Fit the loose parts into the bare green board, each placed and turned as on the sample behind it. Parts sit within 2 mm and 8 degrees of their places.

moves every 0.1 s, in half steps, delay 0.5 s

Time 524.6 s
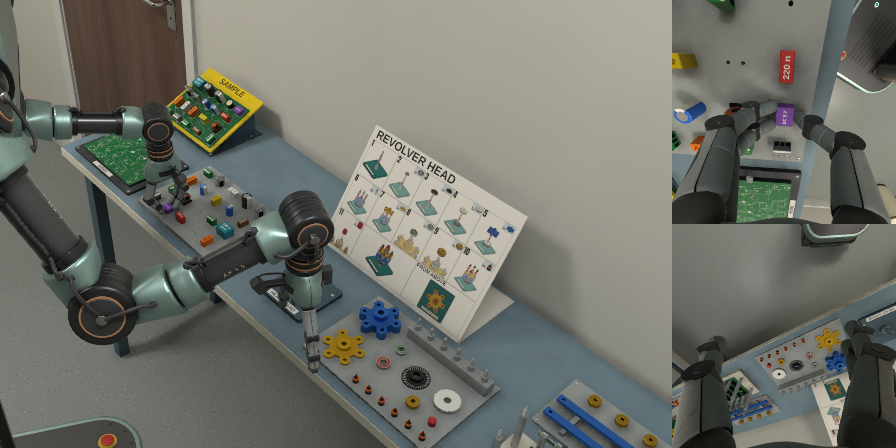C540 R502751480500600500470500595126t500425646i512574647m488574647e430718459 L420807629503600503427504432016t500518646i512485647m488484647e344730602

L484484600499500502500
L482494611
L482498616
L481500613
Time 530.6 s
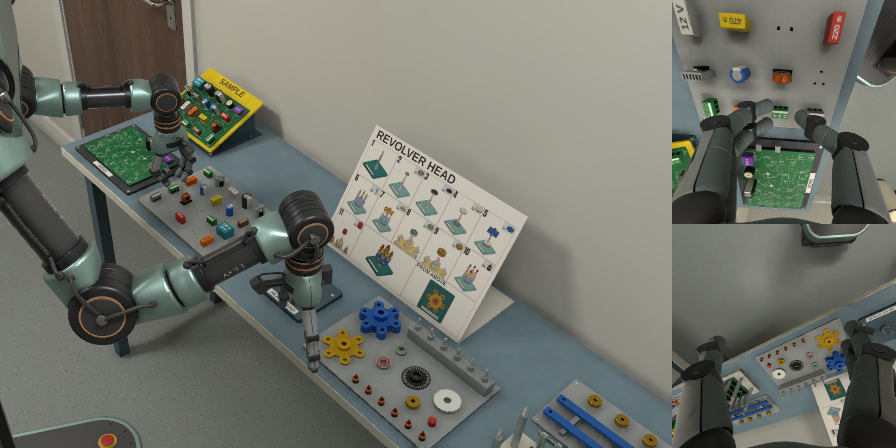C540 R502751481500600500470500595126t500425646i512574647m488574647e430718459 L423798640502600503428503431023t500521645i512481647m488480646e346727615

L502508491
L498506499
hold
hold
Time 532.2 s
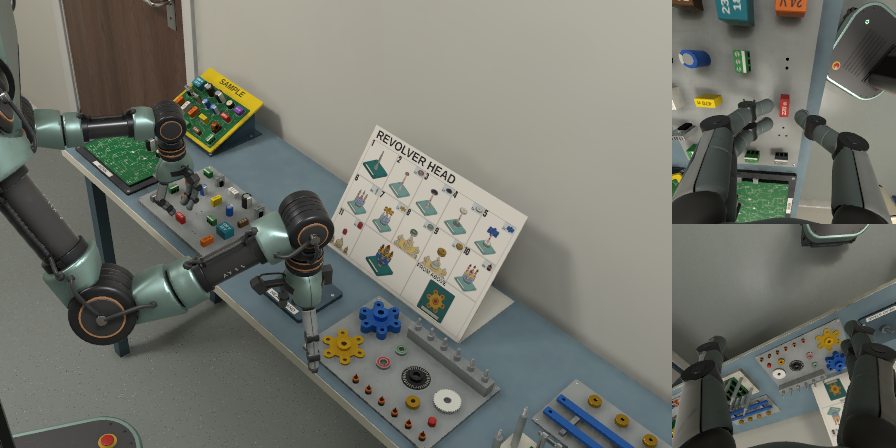C540 R502751480500600500470500595126t500425646i512574647m488574647e430718459 L428800619503600503427504431023t500521645i512481647m488480646e351731593

L497526500
L497526500500500500500t500496500i500505500m500504500
L497520500t500495500i500506500m500505500
L500510500t500495500i500506500m500505500
L500504500t500495500i500506500m500505500
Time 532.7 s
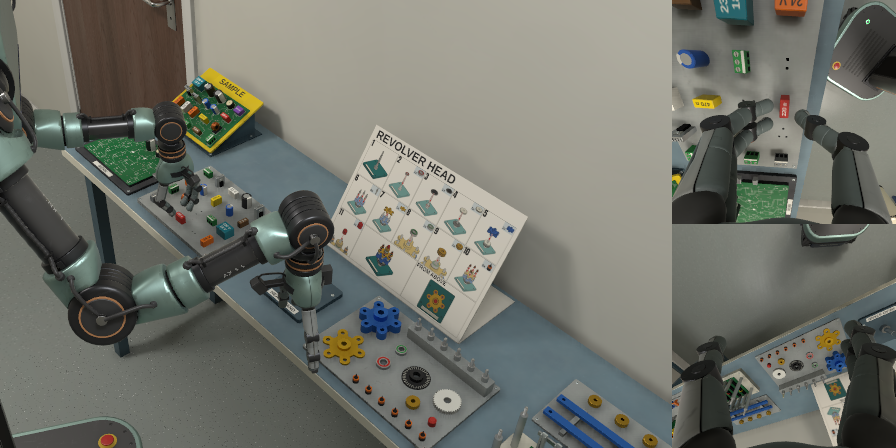C540 R502751480500600500470500595126t500425646i512574647m488574647e430718459 L428801619503600503427504431023t500521645i512481647m488480646e351731593

Lt500495500i500506500m500505500
Lt500495500i500506499m500505500
Lt500499500i500502499m500501500
L497498500t500496498i500504498m500503499
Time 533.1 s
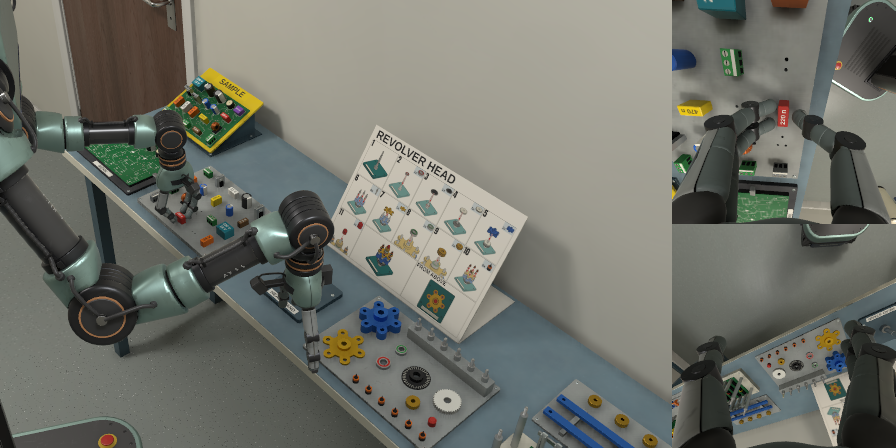C540 R502751480500600500470500595126t500425646i512574647m488574647e430718459 L428806619503600503427504432014t500516645i512485647m488484647e352731593

L497490500t500493496i500506497m500505497
L496480502t500491496i500507497m500506497
L492462511
L485448527t500491497i500507498m500506498
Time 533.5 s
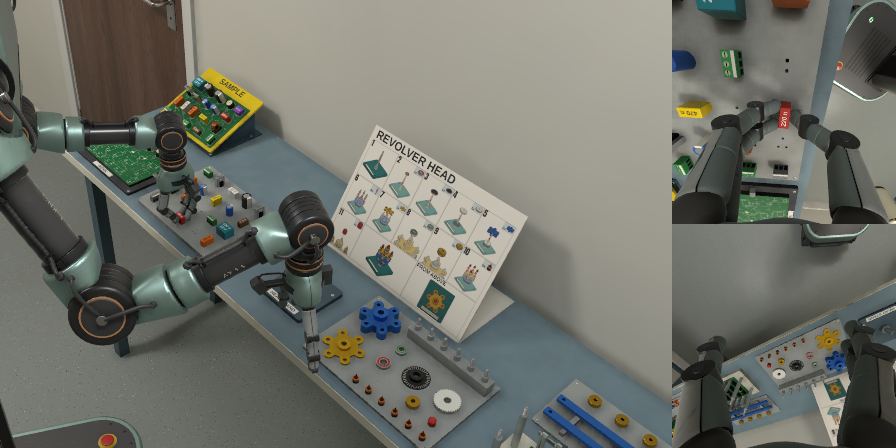C540 R502751480500600500470500595126t500425646i512574647m488574647e430718459 L428806619503600503427504432009t500514646i512489647m488487647e352731593

L473454557i500507497
L459470586
L445486611499500502500
L440496622
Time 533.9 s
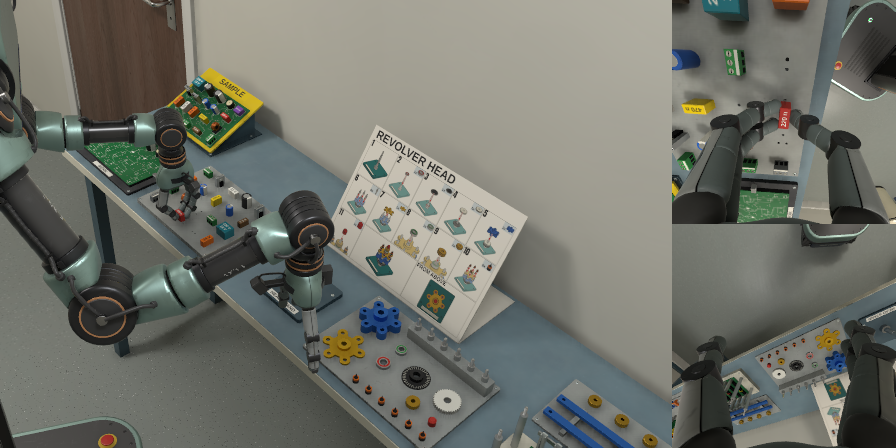C540 R502751480500600500470500595126t500425646i512574647m488574647e430718459 L428804620503600503427504432008t500513645i512489647m488488646e352731593

L438500628499500502500
L440500625
L444502616
L451508596
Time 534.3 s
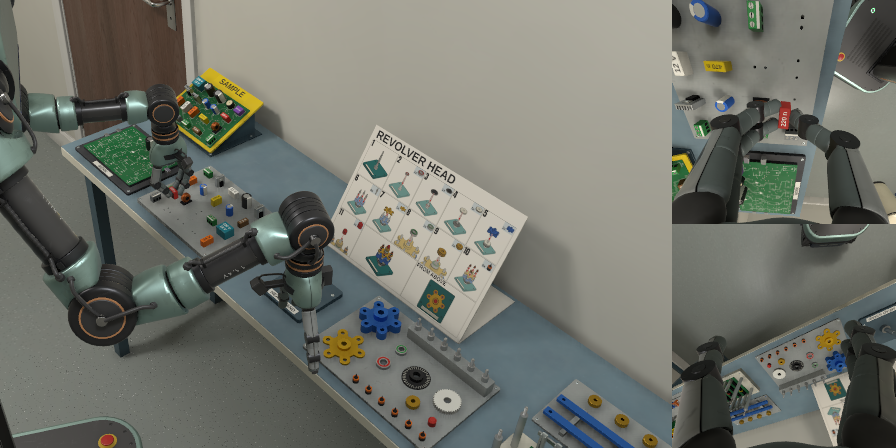C540 R502751480500600500470500595126t500425646i512574647m488574647e430718459 L422796633503600503427504432007t500513645i512489647m488488646e346730604

L463520570
L479528539
L491526516
L498516503
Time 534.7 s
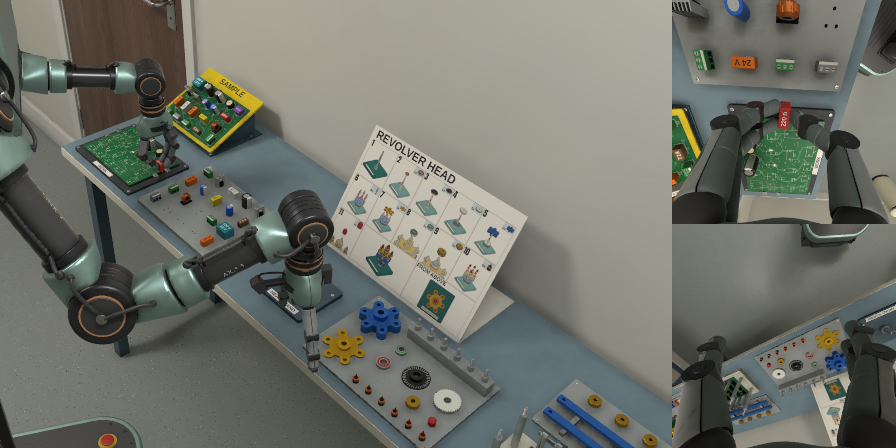C540 R502751481500600500470500595126t500425646i512574647m488574647e430718459 L410796659502600502427503432007t500513645i512489647m488488646e337720628

L498506499500500500500
L498500499
hold
hold
